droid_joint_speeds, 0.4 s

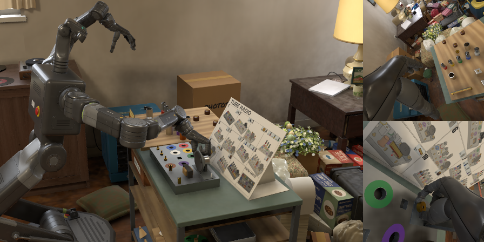R joints 91 73 -89 108 41 -81 56, 513 -467 62, -14 -36 -92, 93 -37 1, 4, tips 5 32 125, 28 57 125, 7 45 69, -10 42 61, -21 40 56. L joints 139 49 -77 111 95 -103 62, 434 192 403, 0 0 -100, -100 0 0, 96, tips 15 12 123, 21 -106 124, 4 -106 125, -13 -107 122, -28 -104 102. Torso joints 161. Base. Camera -415 -1997 1006, 44 81 -39, 88 -47 1

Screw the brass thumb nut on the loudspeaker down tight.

[0.00, 0.00, 0.00, 0.00, 0.00, 0.00, 0.00, 1.00, 0.010, 0.002, -0.008, -0.008, 0.002, -0.002, 0.000, 0.000, 0.000, 0.000, 0.000, 0.000, 0.000, 0.000, 0.000, 0.00, 0.00, 0.00, 0.00, 0.00, 0.00, 0.00, 0.00, 0.000, 0.000, 0.000, 0.000, 0.000, 0.000, 0.000, 0.000, 0.000, 0.000, 0.000, 0.000, 0.000, 0.000, 0.000, 0.000, 0.000, 0.000, 0.000]
